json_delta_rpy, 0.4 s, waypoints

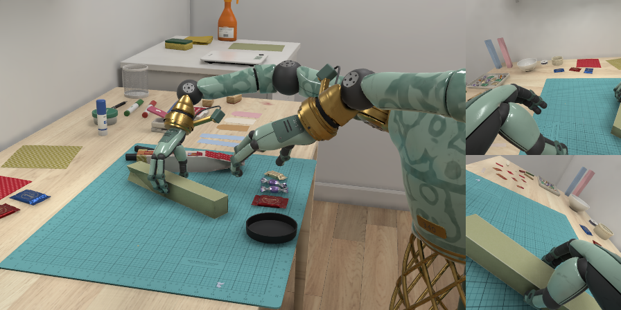R 389 -441 28, -6 23 -97, 96 26 1, 35, tips 12 14 104, 18 62 106, 3 62 105. L 389 -131 185, -10 -57 -82, -98 17 0, 59, tips 12 -4 104, 18 -75 106, 3 -75 105. Camera 862 565 517, -49 -80 -36, -86 52 2

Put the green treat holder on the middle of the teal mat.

{"right": {"position": {"x": -0.1, "y": 0.1, "z": 5.0}, "grip": 0.63, "thumb": {"thumb_x": -0.1, "thumb_y": -9.0, "thumb_z": 0.0}, "index": {"index_x": 0.0, "index_y": 10.4, "index_z": -0.1}, "middle": {"middle_x": 0.0, "middle_y": 9.6, "middle_z": 0.0}}, "left": {"position": {"x": -0.1, "y": 0.1, "z": 0.1}, "thumb": {"thumb_x": 0.1, "thumb_y": 0.3, "thumb_z": 0.0}, "index": {"index_x": 0.1, "index_y": -0.1, "index_z": 0.0}, "middle": {"middle_x": 0.0, "middle_y": -0.2, "middle_z": 0.0}}}
